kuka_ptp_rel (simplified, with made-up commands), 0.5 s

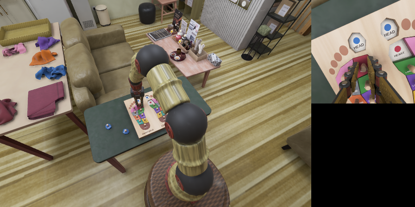R joints 4 31 36 80 0 33 -159, 633 -47 55, 0 0 -100, -43 -90 0, 21. Torso joints 287. Base. Camera 42 155 967, 48 -28 -83, -50 -87 0

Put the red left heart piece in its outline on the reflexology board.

PTP_REL {A1 0.00, A2 -1.04, A3 -0.24, A4 0.60, A5 0.00, A6 0.66, A7 0.00}
GRIP(20.7)
